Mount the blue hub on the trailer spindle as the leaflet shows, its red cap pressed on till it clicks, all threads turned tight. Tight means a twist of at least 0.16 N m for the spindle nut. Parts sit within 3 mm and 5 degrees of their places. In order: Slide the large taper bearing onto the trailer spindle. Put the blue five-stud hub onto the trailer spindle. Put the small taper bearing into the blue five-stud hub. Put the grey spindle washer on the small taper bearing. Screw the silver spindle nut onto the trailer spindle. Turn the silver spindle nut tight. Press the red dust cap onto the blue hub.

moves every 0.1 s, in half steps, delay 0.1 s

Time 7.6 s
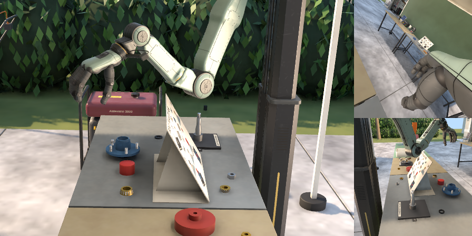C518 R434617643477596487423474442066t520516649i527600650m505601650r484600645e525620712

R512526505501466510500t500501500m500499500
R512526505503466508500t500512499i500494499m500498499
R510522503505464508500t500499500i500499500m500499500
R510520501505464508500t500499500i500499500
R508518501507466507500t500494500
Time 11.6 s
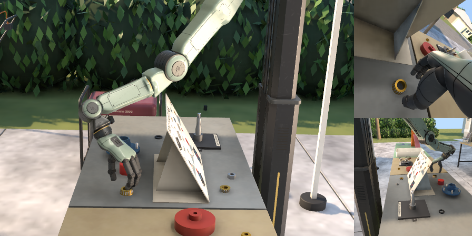C518 R459687642500600500586500448064t520515648i527598650m505598650r484598645e498599696

R503508506
R505510506
R505510506500502500500
R505510506
R502510504
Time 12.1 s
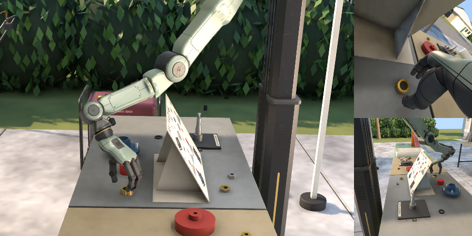C518 R460690643500600500585500447064t520515648i527598650m505598650r484598645e499600697

R502510504
R502508504500502502500
R503508506
R503510506
R504510504
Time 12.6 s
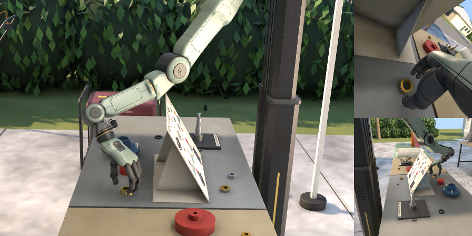C518 R461693644500600500584500446064t520515648i527598650m505598650r484598645e499601698

R502510504500502500500
R502510504
R502510504
R504510504
R502510504
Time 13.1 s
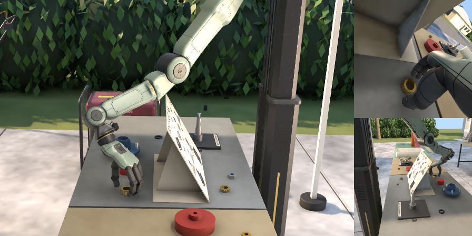C518 R462696645500600500584500445064t520515648i527598650m505598650r484598645e499602698

R500512502
R498510500
R500510500
R500500500
hold
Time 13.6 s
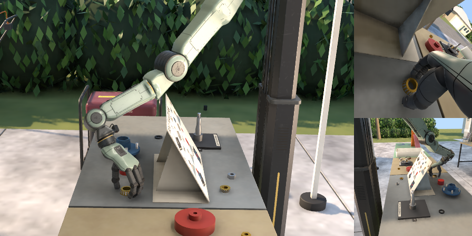C518 R462697646500600500584500445064t520515648i527598650m505598650r484598645e498600698

hold
hold
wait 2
Rt500503500i500497500m500497500r500497500
R500500498t500507500i500494500m500494500r500494500
Rt500510500i500491500m500491500r500491500
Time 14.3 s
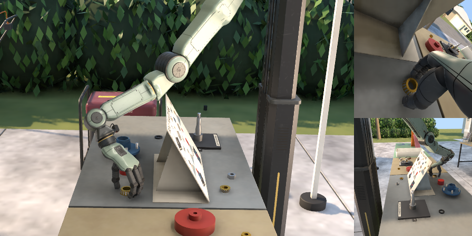C518 R462697645500600500584500445058t520518648i527596650m505595650r484595645e498601698

R500500500t500511500i500489500m500490500r500490500
Rt500510500i500489500m500489500r500489500
Rt500509500i500489500m500489500r500489500
Rt500499500i500498500m500501500r500495500
Rt501506498i500496498m500501499
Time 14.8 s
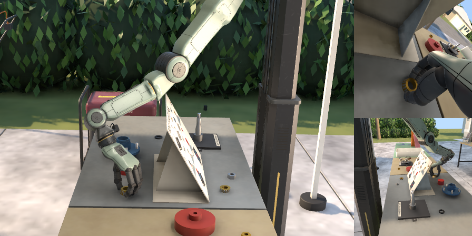C518 R462697645500600500584500445039t519526649i527585651m505583651r484580646e499601698

Rt501514496i500493497m500499498
R500500500t501517496i500491497m500496498
Rt501517497i499489498m500495499
Rt502515497i499488498r500498500
hold
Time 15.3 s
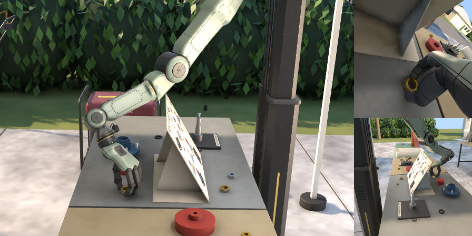C518 R462697645500600500584500445037t519529648i527585650m505584650r484580646e499601698

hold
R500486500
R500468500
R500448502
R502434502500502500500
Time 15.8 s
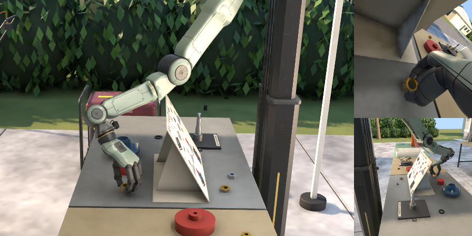C518 R462690645499600500584501445036t520529648i527585650m505583650r484579646e503605701

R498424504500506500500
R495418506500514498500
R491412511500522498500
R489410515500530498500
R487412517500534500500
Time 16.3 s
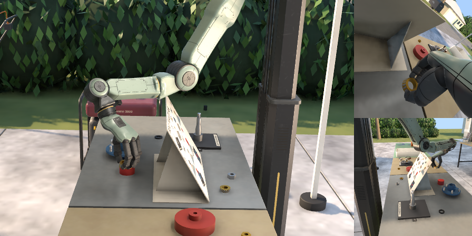C518 R460667648499600499574500432036t520529648i527585650m505583650r484579646e509611707

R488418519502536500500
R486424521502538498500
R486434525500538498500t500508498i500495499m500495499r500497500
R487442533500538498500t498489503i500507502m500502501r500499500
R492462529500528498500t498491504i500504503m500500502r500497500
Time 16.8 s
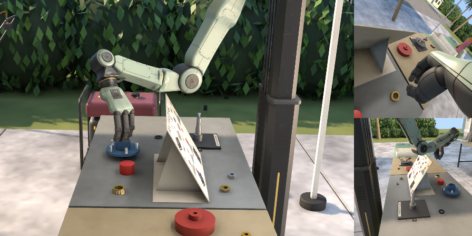C518 R457647654499600500546500411014t521542645i527574648m505578648r484577646e513615714

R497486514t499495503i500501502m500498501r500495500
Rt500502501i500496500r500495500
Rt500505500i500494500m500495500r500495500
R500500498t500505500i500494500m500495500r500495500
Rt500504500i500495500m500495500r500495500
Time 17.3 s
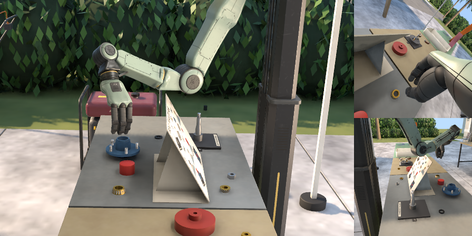C518 R457645656500600500541500409014t520540649i527572650m505574650r484570646e514616715

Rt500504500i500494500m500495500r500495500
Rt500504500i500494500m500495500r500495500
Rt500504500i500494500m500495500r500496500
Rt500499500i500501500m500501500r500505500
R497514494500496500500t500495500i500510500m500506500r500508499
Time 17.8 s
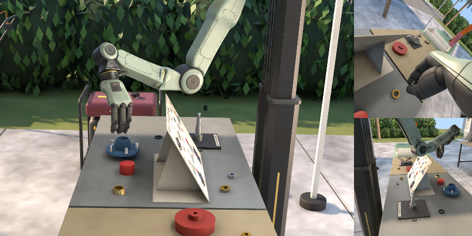C518 R457645656500600500541500409002t520545649i527564650m505567650r484565646e514616715

R495530488500492500500t500491500i501515501m500510500r500512500
R494540482500488500500t500489500i500512500m500511500r500512500
R492546481500484500500t500489500i500510499m500511500r500511500
R492550479500484502500t500489500i500509499m500511500r500511500
R492550479500486502500t500489500i500511500m500510500r500512500
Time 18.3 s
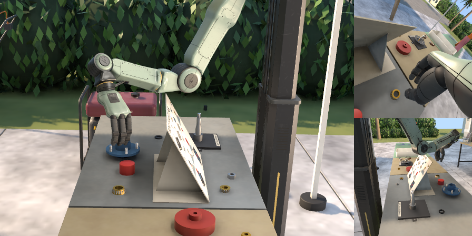C518 R455657651500600500552500415035t520530649i527583650m505584650r484583645e511614712

R492548479498486502500t500489500i500511500m500510500r500512500
R494548480498484500500t500489500i500511500m500511500r500511500
R492550483500486500500t500492500
R492552483500488502500m500504500
R495550484500488502500
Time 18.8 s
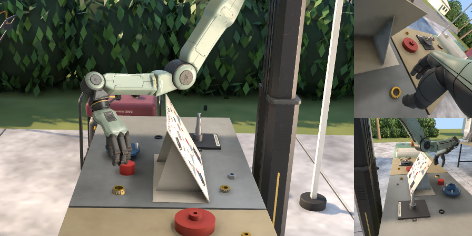C518 R453671646500600500563500422063t520515649i527597650m505598650r484598645e505609707

R495550486500488500500
R495552488498490500500
R497552492498492502500
R498546496500494502500
R500536500
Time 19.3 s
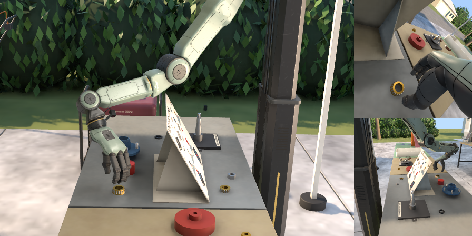C518 R452685643500600500570500429064t520515649i527597650m505598650r484598645e498602701

R500520500
hold
R498500500
R500500500500498500500
R500500500
